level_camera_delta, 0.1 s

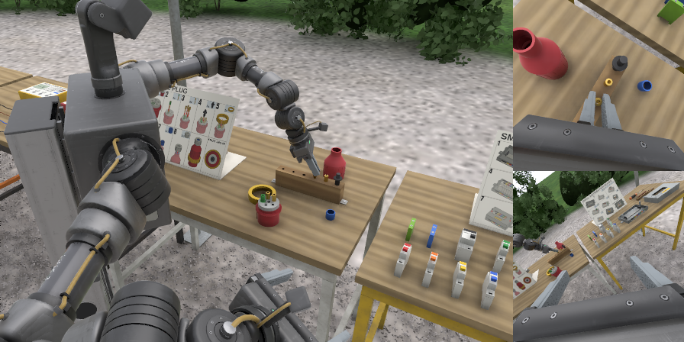R 80 488 407, 63 42 66, 62 25 -75, 110. L 199 730 1175, 46 88 -9, -19 0 -98, 12. Base. Camera 1684, 0 53 85, 100 0 0

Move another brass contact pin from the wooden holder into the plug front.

R500500500 L500460500500500500497 B500500500
